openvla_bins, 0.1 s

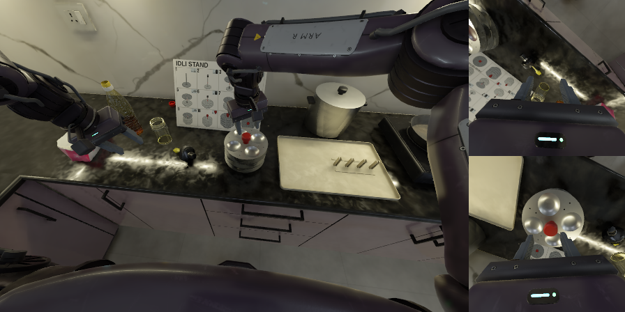R 47 -98 577, 9 49 87, -93 34 -10, 54. L -307 -32 488, 19 35 92, -88 48 0, 54. Base. Head 6 52. Camera 1448, 0 -62 -79

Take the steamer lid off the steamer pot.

128 126 127 132 117 101 126 121 130 129 143 130 152 125 128 128 128 128 128
